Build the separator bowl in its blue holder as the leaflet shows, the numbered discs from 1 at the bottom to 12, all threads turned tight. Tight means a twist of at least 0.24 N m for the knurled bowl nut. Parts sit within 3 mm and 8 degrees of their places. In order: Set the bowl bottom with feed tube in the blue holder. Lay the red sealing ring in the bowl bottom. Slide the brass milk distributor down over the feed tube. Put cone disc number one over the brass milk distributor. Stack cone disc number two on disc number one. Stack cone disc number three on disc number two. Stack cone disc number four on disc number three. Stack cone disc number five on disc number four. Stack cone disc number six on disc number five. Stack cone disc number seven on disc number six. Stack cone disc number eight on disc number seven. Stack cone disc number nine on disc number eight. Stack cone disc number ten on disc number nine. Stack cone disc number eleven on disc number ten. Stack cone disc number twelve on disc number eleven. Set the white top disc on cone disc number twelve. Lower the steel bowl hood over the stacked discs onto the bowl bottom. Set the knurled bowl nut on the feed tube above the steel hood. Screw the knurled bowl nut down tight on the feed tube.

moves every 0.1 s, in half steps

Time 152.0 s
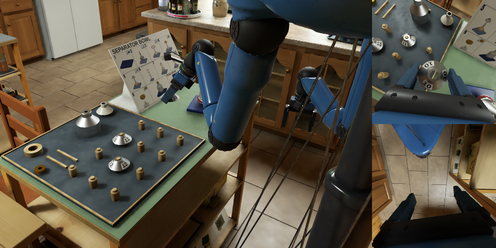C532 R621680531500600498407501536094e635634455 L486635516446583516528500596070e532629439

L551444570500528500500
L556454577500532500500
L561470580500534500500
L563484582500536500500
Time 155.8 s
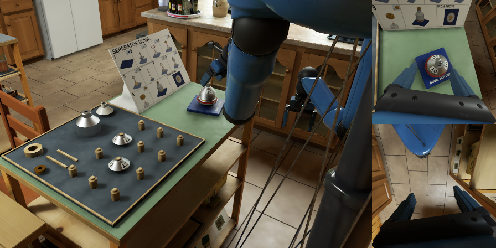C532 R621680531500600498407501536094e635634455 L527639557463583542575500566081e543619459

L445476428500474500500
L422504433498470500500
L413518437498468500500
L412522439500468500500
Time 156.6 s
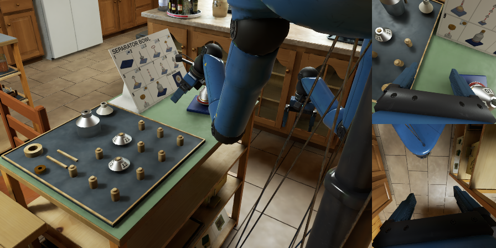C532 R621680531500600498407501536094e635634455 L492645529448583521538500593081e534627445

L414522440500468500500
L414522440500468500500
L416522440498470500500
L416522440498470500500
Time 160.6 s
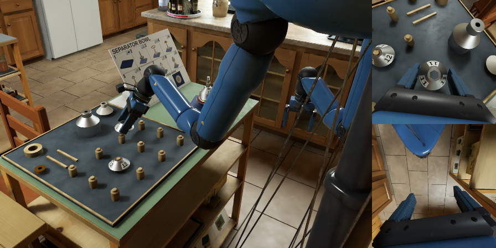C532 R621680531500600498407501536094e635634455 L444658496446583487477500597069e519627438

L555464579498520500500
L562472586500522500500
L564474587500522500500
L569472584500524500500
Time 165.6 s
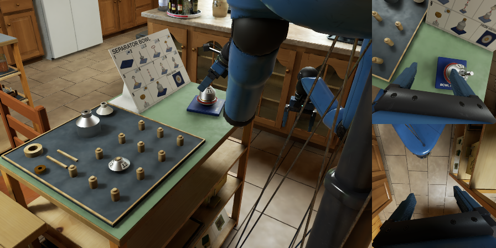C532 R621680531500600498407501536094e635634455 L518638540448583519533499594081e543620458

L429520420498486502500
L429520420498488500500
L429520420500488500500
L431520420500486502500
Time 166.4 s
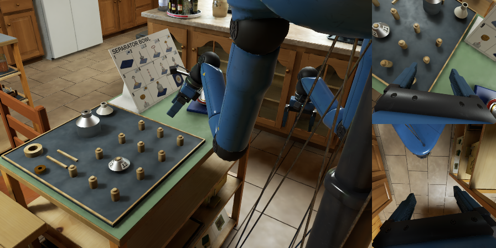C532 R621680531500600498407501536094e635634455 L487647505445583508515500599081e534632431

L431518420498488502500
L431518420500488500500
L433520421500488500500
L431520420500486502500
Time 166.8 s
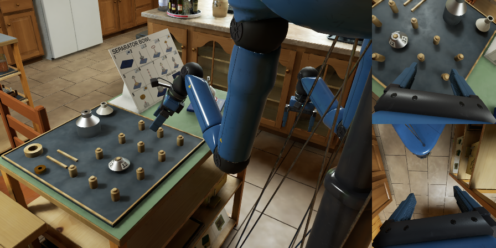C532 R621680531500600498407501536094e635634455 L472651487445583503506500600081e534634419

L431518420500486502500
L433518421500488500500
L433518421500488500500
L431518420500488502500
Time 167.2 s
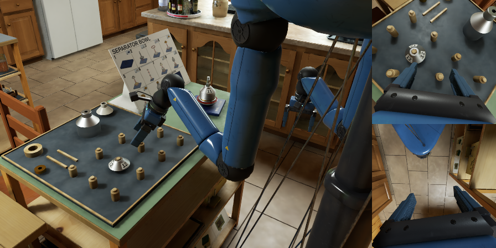C532 R621680531500600498407501536094e635634455 L457655469445583498496500600081e536634412

L434518423500488502500
L439518430498490502500
L454514448498492500500
L468508465500494500500
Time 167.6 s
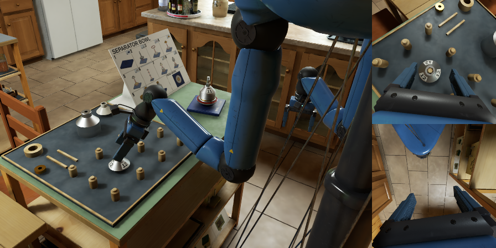C532 R621680531500600498407501536094e635634455 L446659455445583494489500599081e537634411

L483502482
hold
hold
hold
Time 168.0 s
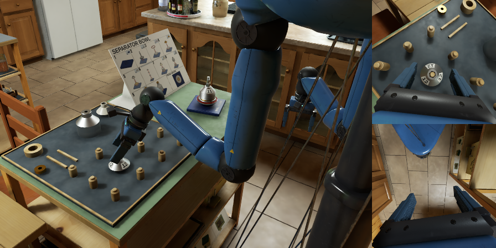C532 R621680531500600498407501536094e635634455 L444659454445583494488500599081e537634411

L500512500
L498524500
L498534500
L498540498500498502500
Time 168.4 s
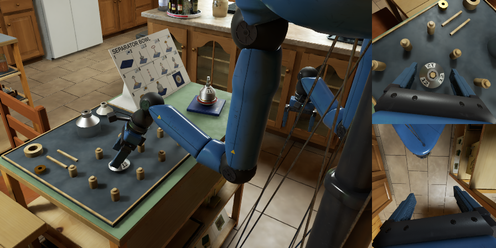C532 R621680531500600498407501536094e635634455 L444665454445583493488500599081e537634410

L500536498
L500528498
L500516500
hold
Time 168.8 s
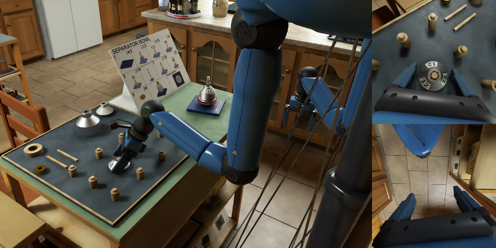C532 R621680531500600498407501536094e635634455 L444670454444583493488500599081e539634409

hold
L500498500500500500482
hold
hold
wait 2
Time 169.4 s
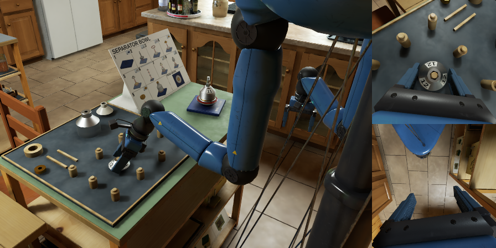C532 R621680531500600498407501536094e635634455 L444670454444583493488500599070e539634409

hold
hold
L500500500500500500491
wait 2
L500480500
L502458502500502500500
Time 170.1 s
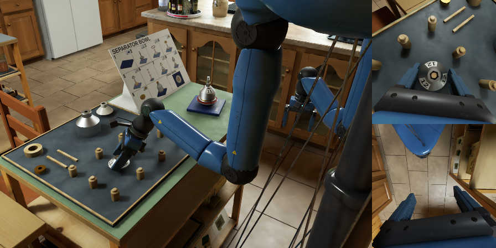C532 R621680531500600498407501536094e635634455 L444667454444583493488500599069e538634409

L509440514500504500500
L522430531500508500500
L538434555498514500500
L550444574498518500500
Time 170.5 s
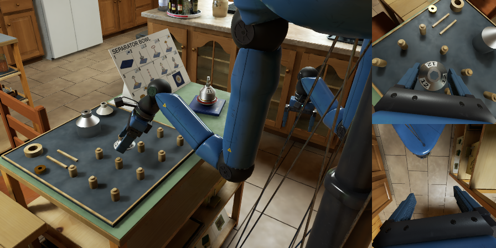C532 R621680531500600498407501536094e635634455 L450653463444583497496501600069e536634411

L556450583500520500500
L560456586500522498500
L560458588500522498500
L560462588500522500500
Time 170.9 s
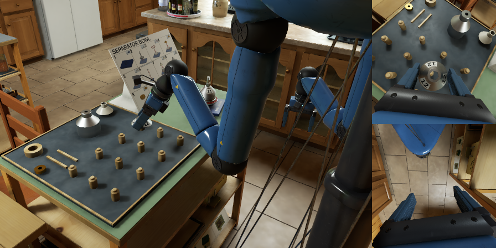C532 R621680531501600498407501536094e635634455 L463643482444583506512501599069e533634418

L562464588500524500500
L563468589500524498500
L563472591502524498500
L563474591502524500500
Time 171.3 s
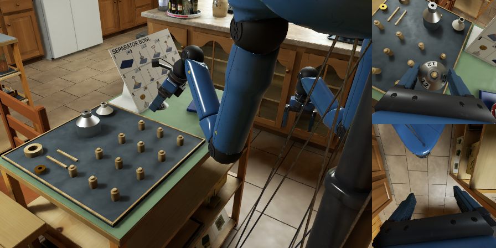C532 R621680531501600498407501536094e635634455 L477637502446583516530501596069e531632428

L565480591500522500500
L565486593500522498500
L565492593500522498500
L565494591500520500500
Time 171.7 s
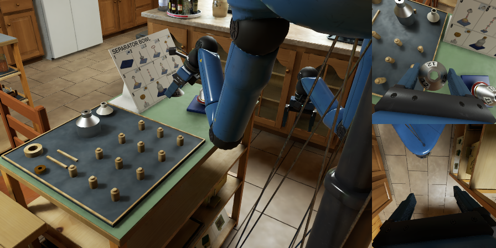C532 R621680531501600498407501536094e635634455 L491634522449583524545501589069e532629440

L565496591502518500500
L565498591502516498500
L565500591500514498500
L565502591500512500500
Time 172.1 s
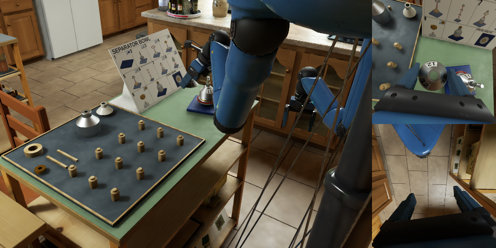C532 R621680531501600498407501536094e635634455 L505634542453583530554501584069e536623453

L565502591502510500500
L565504589502508500500
L562506584
L556508577500504498500
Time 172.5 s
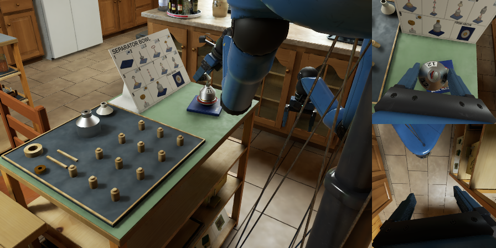C532 R621680531501600498407501536094e635634455 L519635562454583532558501581069e541614466

L543506560
L528504541
L514502521
hold
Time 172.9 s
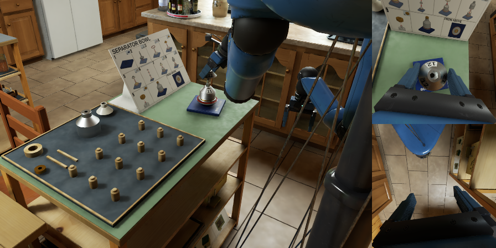C532 R621680531500600498407501536094e635634455 L524636570454583533559501581069e544608473

hold
hold
L500500500
hold
L500502500
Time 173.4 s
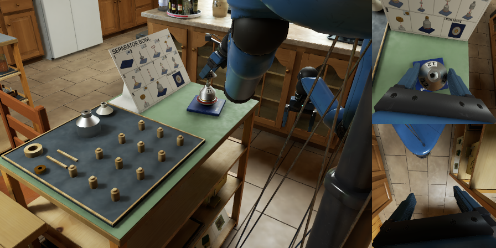C532 R621680531500600498407501536094e635634455 L524636570455583533559501581069e544608473

L500512498500496500500
L499526496500494500500
L501536496
L500542498502498500500
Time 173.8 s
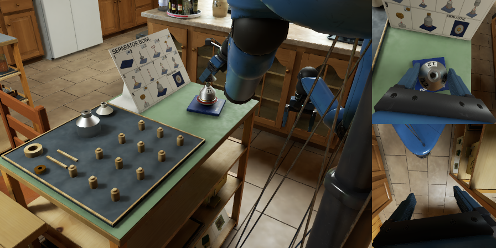C532 R621680531500600498407501536094e635634455 L524641569454583531557501582069e544608473

L500544500
L498542500
L498536498
L500530498500500500513
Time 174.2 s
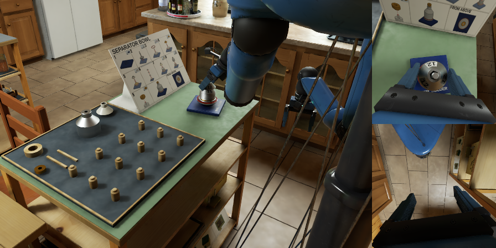C532 R621680531500600498407501536094e635634455 L524650569453583532556500583069e544610471

L500516500
L500504500
hold
hold
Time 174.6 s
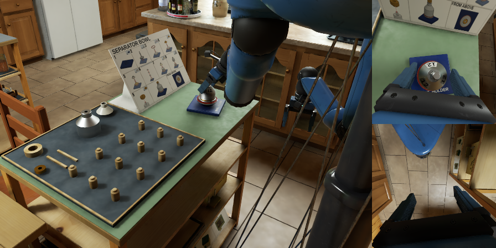C532 R621680531500600498407501536094e635634455 L524653569453583532556500583082e544610471

hold
L500500500
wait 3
L505482495
L510462492
L517440487
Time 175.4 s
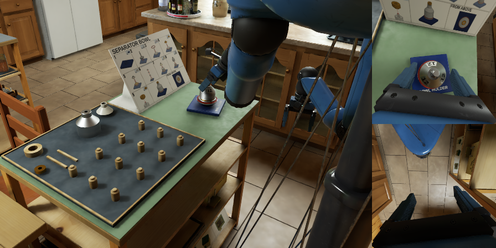C532 R621680531500600498407501536094e635634455 L525649568453583532556500583082e545610471

L516422481500500502462
L502412472
L481414463502500502500
L450430457503498505500
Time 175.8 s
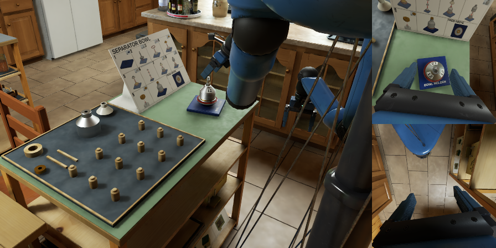C532 R621680531500600498407501536094e635634455 L526631563453582533557500582078e545611469

L426450454503498507500
L409470457503498507500
L402486461503500507500
L401494465503500507500
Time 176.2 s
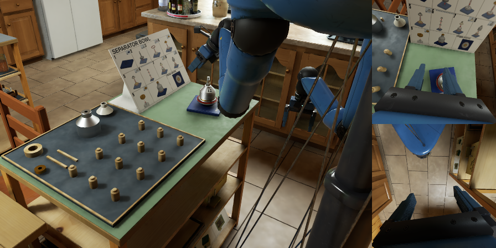C532 R621680531500600498407501536094e635634455 L507623553449579534556500583044e538616463

L400496469505498507500
L399500473505498507500
L399504477505500507500
L398504481505500507500
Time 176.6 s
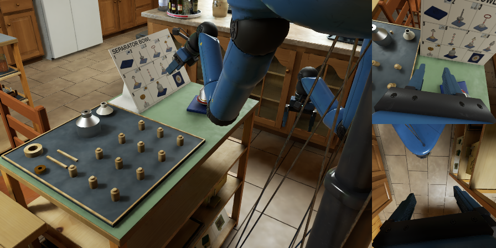C532 R621680531500600498407501536094e635634455 L485623547445575537556500583044e530620458

L397508483505500507500
L397510487505498507500
L398512489505498507500
L398512491505500507500
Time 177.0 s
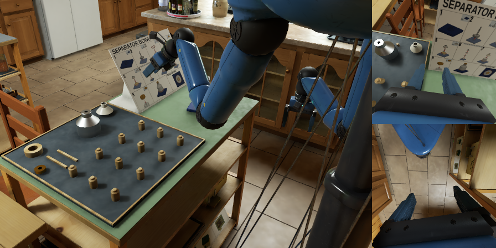C532 R621680531500600498407501536094e635634455 L462625544441571539555501583044e522620454

L397516495505500507500
L398518499505500507500
L400520502505500505500
L401524504505500505500
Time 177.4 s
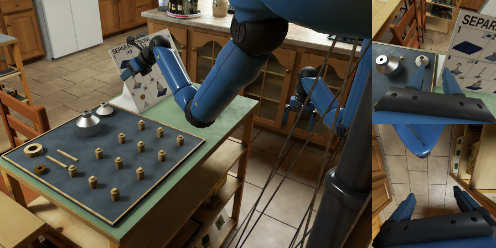C532 R621680531500600498407501536094e635634455 L439629543438567541555500583044e513618454

L406530509505500507500
L414540511503500507500
L422548511503500505500
L437558508504500503500
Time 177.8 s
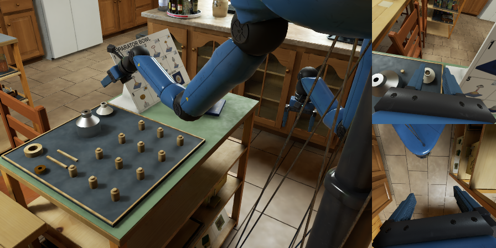C532 R621680531500600498407501536094e635634455 L420638545435563542555501583044e504613456

L456566505504500503500
L479558504
L494542501
L502522500
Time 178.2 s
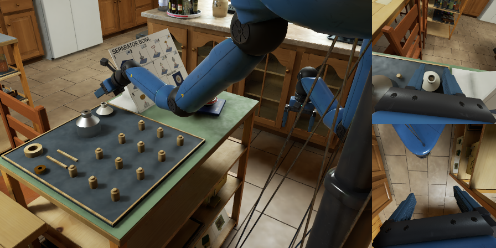C532 R621680531500600498407501536094e635634455 L413650545434562543555500584044e501611457

L502508500
hold
hold
L502510500
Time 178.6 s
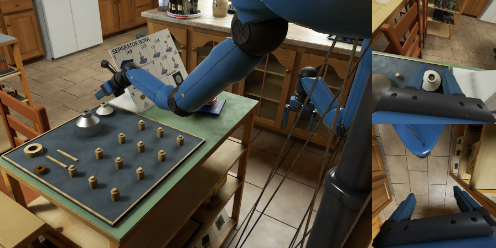C532 R621680531500600498407501536094e635634455 L413652545434562543555500584044e501611457

L502522500
L502534500
L500538500500498500500
L500534498
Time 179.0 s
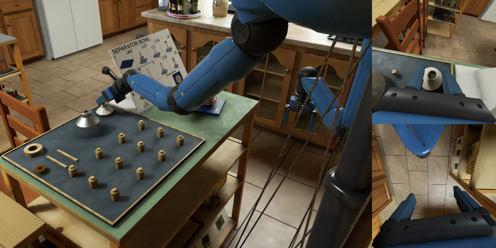C532 R621680531500600498407501536094e635634455 L413659545434562543554500584044e501610458

L502526498
L502514500
hold
hold
L500498498500500500475
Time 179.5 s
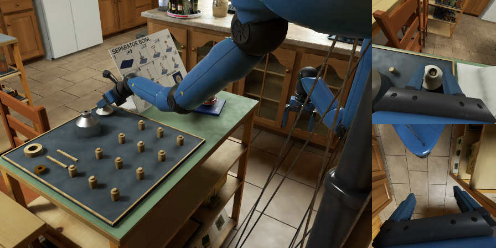C532 R621680531500600498407501536094e635634455 L414662546434562543554500584044e500610458

hold
hold
L500500500
hold
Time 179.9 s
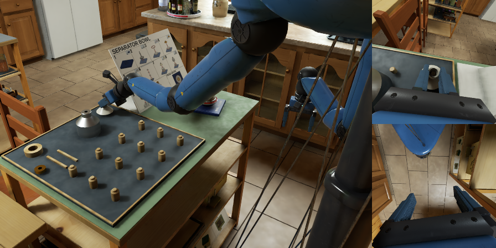C532 R621680531500600498407501536094e635634455 L414662545434562543554500584026e500610458

hold
hold
L500500500500500500493
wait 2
L500482500
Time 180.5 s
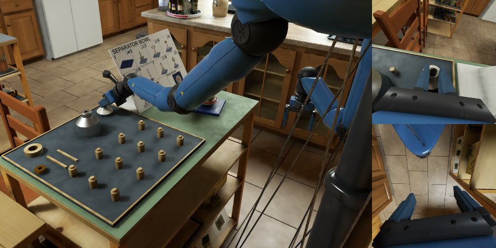C532 R621680531500600498407501536094e635634455 L414661545434562543554500584024e500610458

L500462500
L504442499
L511430496
L524424493500498502500
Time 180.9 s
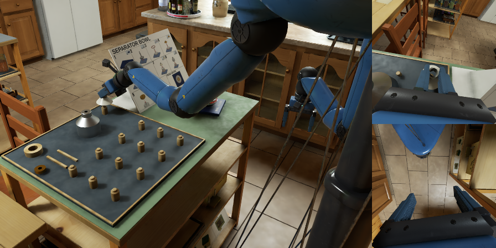C532 R621680531500600498407501536094e635634455 L415648545434562543554500584024e502612456

L537426489500496502500
L557438483500494500500
L573450480500494500500
L586466479500492500500
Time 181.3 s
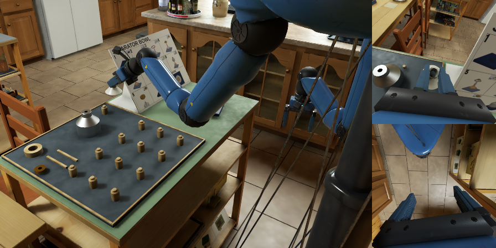C532 R621680531501600498407501536094e635634455 L429635541432561540551500586024e510618453

L592478478500492500500
L599484484500490500500
L602486492500490500500
L602486502500490500500
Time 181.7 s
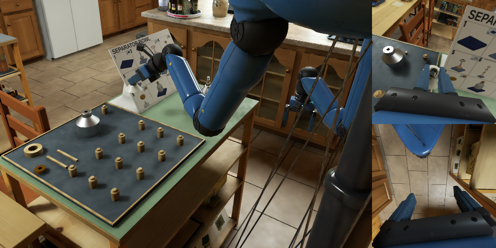C532 R621680531500600498407501536094e635634455 L451632538429561535545500589024e520623449

L602488511498490500500
L600488521498490500500
L598488528500490500500
L594488538500490500500
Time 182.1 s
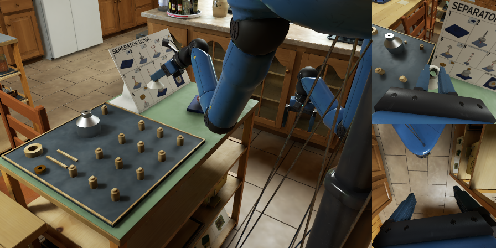C532 R621680531501600498407501536094e635634455 L472629544427561530538500593024e529623452

L591486545500490500500
L588488551500492500500
L587490555500494500500
L587492553500494500500
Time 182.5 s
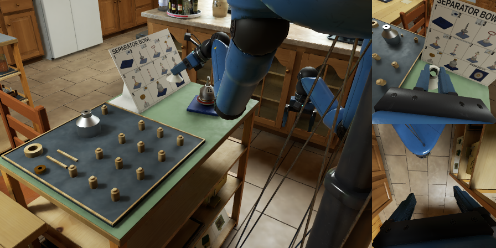C532 R621680531501600498407501536094e635634455 L492627555425561525532500595024e536617463

L590494549500494500500
L593498546500496500500
L594498540500496500500
L591502533
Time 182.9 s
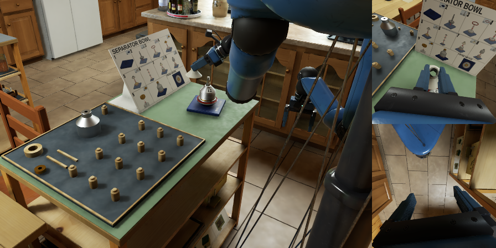C532 R621680531501600498407501536094e635634455 L512626565424561522528501596024e546608473

L585504526
L566504518500500498500
L545504509
L522502504
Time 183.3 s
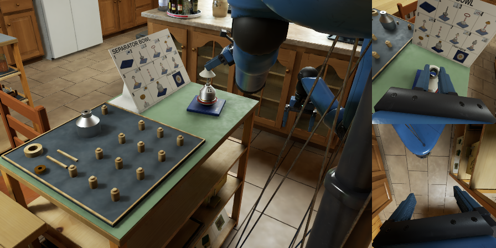C532 R621680531500600498407501536094e635634455 L525627568424561522528500596024e553601478

L508500502
hold
hold
L498514498500496500500
L499530494500492498500
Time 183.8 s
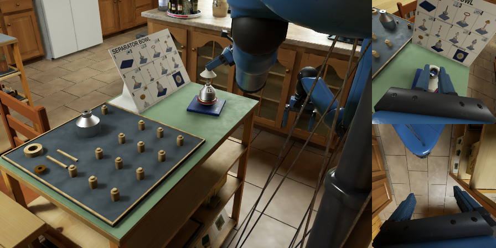C532 R621680531500600498407501536094e635634455 L525628568424561521527500596024e553601478

L499538496500494498500
L500542498500496500500
L500544498
L500542498
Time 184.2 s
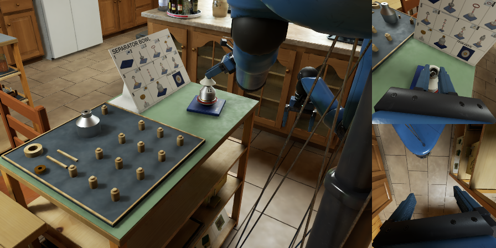C532 R621680531500600498407501536094e635634455 L525638568423561518524500597024e553600479

L500538498
L500532500500500500520
L500518500
hold
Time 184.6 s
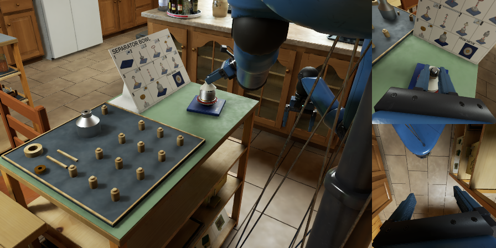C532 R621680531500600498407501536094e635634455 L526643568423561519524500597025e554599479

hold
hold
hold
hold
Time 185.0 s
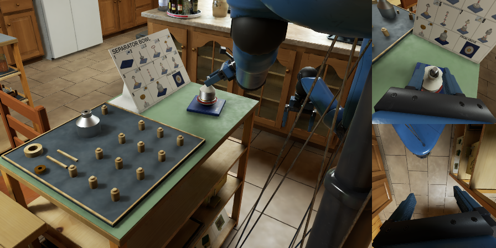C532 R621680531500600498407501536094e635634455 L525645568423562518523500597044e553600479

hold
hold
hold
L508486500
